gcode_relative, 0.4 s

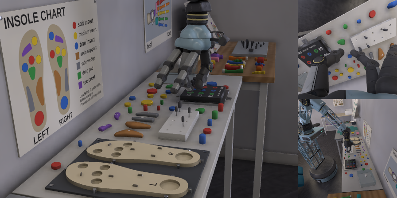R 731 -74 895, 1 6 -100, 10 99 6, 17, tips 0 -22 176, 30 123 159, 0 19 178, -30 124 157. Base. Camera 154 814 1210, 61 -72 -32, -77 -64 -3

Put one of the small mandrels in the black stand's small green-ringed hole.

G91 G1 X-25.9 Y59.9 Z-12.8 A-0.4 B-0.3 C5.9 S17.3
